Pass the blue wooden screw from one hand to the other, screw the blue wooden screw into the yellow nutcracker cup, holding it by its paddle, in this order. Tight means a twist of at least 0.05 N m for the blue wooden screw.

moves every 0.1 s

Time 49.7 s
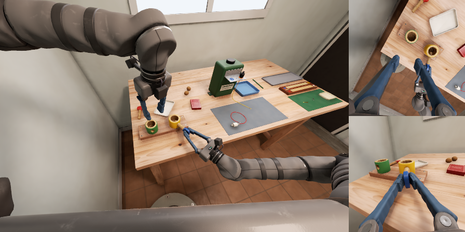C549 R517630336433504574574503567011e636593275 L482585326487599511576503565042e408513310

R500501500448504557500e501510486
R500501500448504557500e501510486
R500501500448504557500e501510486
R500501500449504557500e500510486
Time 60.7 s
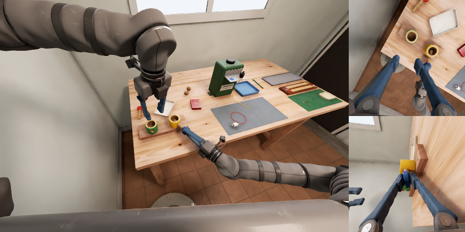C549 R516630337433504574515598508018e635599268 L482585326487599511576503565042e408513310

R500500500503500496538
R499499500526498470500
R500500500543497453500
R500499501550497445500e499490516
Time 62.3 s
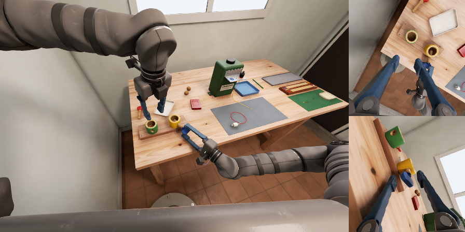C549 R516630337434504575510401514054e633588284 L482585326487599511576503565042e408513310

R500500500512499486460
R500500500505500494476
hold
hold
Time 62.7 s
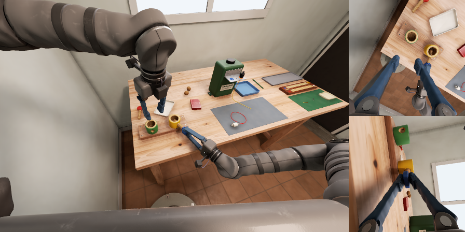C549 R516630337434504575497400503011e633588285 L482585326487599511576503565042e408513310

hold
hold
R500501500499500500497
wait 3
R500501500484501518500
R500501500468502536500e502507491
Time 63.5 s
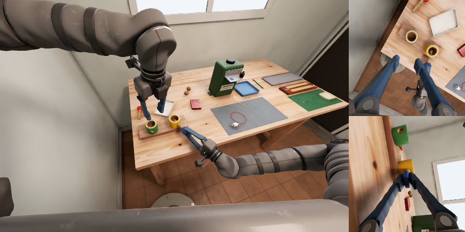C549 R516630337433504574505401510011e633588285 L482585326487599511576503565042e408513310

R500501500454503551500e503510487
R500501500449504556500e503510486
R500501500448504558500e503511485
R500501500448504558500
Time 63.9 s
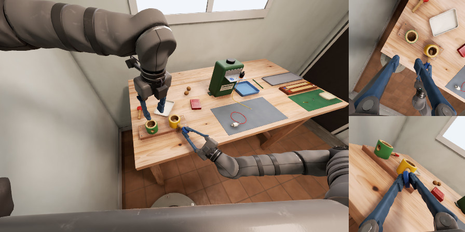C549 R516630337433504574559441556011e634591281 L482585326487599511576503565042e408513310

R500501500448504558500
R500501500448504558500
R500501500448504558500e502511485
R500501500448504558500e501510486
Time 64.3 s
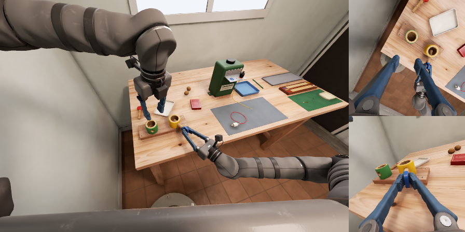C549 R515630337433504575573524564011e635595275 L482585326487599511576503565042e408513310

R500501500448503558500
R500501500448503557500
R500501500448504557500
R500501500450504555540e500511485
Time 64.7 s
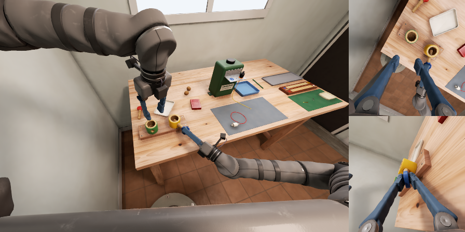C549 R515630338433504574535590526011e635598271 L482585326487599511576503565042e408513310

R500501500461503543540
R500501500477502526540
R500501500503500497540
R500501500526499471540
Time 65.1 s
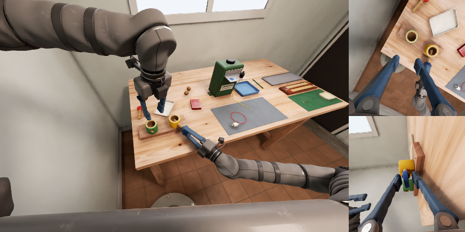C549 R515630337433504574513599506043e635600268 L482585326487599511576503565042e408513310

R500500501543498453527
R501500500549497445500e500489516
R500500500551497443500e500488518
R500499500551497443500e499487518
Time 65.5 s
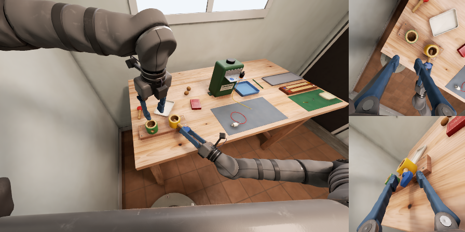C549 R515630338434504575563558552056e635597272 L482585326487599511576503565042e408513310

R500500500551497443500
R500500500551497443500
R500500500551496442500
R500500501551496442500e498488516
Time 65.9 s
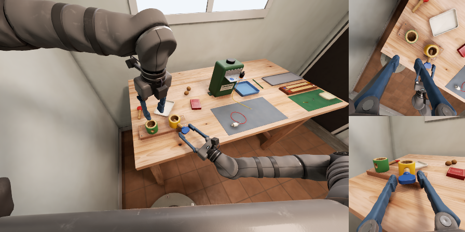C549 R515630337434504575572475565056e634594277 L482585326487599511576503565042e408513310

R500500501551496443500e497487517
R500500500551497443500e496488518
R500500500551497443500
R500500500548497445460
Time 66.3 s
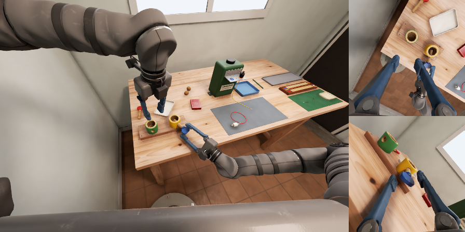C549 R515630338434504575530410531056e633590283 L482585326487599511576503565042e408513310

R500500500538497457460
R500500500522498475460
R500500500496500504500
R500500500473502530500
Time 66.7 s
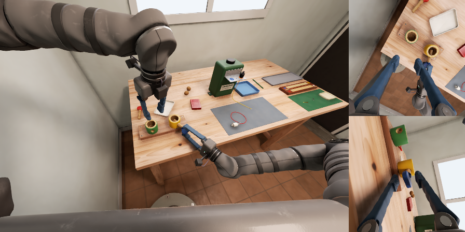C549 R515630338433504574507401512033e633588285 L482585326487599511576503565042e408513310

R500500500457503547463e503509488
R500501500451503555500e503510487
R500501500449504557500e503510486
R500501500449504557500e503512485
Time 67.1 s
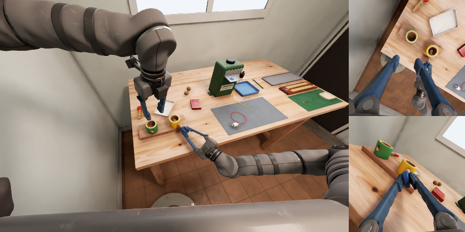C549 R515630338433504574559442556011e634591281 L482585326487599511576503565042e408513310

R500501500448504557500e502512484
R500501500448504557500e502511484
R500501500448504557500e502511484
R500501500449504557500e501511485
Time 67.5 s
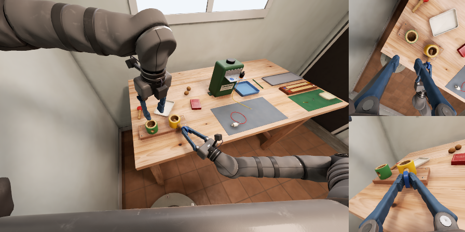C549 R515630338433505574573525564011e634595276 L482585326487599511576503565042e408513310

R500501500449504557500
R500501500449504557500
R500501500449504558500
R500501500451504555540e500511485
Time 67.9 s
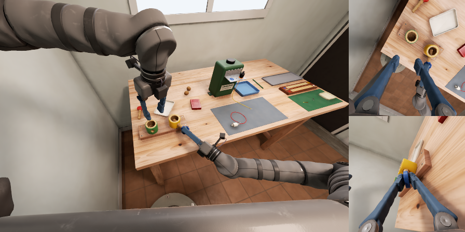C549 R515630338433504574535590526011e635598271 L482585326487599511576503565042e408513310

R500501500461503543540
R501501500477502525540
R501501500503500496540
R501501500527499470540
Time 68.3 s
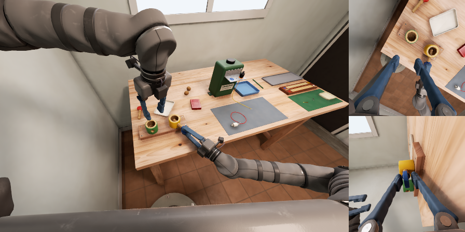C549 R515630338433505574513599506037e635600268 L482585326487599511576503565042e408513310

R500500500543497453532
R500500500549497445500e499490516
R500500500551497443500e499488518
R500499500551497443500
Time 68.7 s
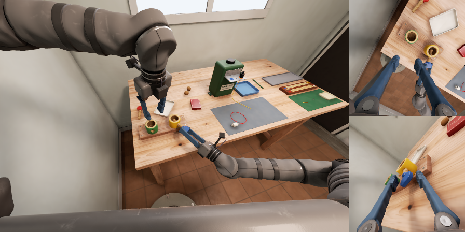C549 R515630338434504575563558552053e635597273 L482585326487599511576503565042e408513310

R500500500551496443500
R500500500551496443500
R500500500551496443500e498489516
R500500501551497443500e497489517
